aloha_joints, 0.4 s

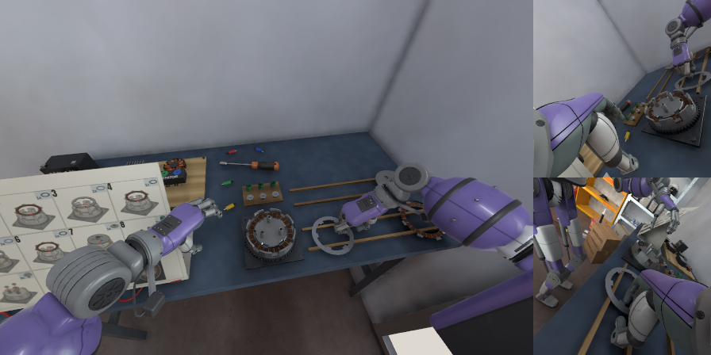R joints 14 59 -8 98 92 -75 -81, 336 -327 5, 0 -3 -100, 9 100 -3, 15, tips 17 26 106, 17 68 108, 6 43 74, -10 40 66. L joints 16 36 -23 136 33 -54 2, 383 59 113, 28 -26 -92, -67 63 -39, 70, tips 15 -4 125, 21 -89 125, 4 -89 125, -12 -90 122. Torso joints 488. Base. Camera 132 -20 539, 65 -17 -74, -25 -97 0
[0.288, 0.633, -0.404, 2.375, 0.583, -0.938, 0.035, 0.73, 0.015, -0.004, 0.125, 0.021, -0.089, 0.125, 0.004, -0.089, 0.125, -0.012, -0.090, 0.122, 0.241, 1.034, -0.140, 1.718, 1.614, -1.303, -1.406, 0.15, 0.017, 0.026, 0.106, 0.017, 0.068, 0.108, 0.006, 0.043, 0.074, -0.010, 0.040, 0.066, 0.488, 0.000, 0.000, 0.000]

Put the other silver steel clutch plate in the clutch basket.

[0.288, 0.633, -0.404, 2.375, 0.582, -0.938, 0.036, 0.73, 0.015, -0.005, 0.125, 0.021, -0.090, 0.125, 0.004, -0.090, 0.125, -0.012, -0.090, 0.122, 0.189, 1.034, -0.116, 1.768, 1.588, -1.242, -1.309, 0.15, 0.017, 0.026, 0.106, 0.017, 0.068, 0.108, 0.006, 0.044, 0.074, -0.010, 0.040, 0.065, 0.488, 0.000, 0.000, 0.000]
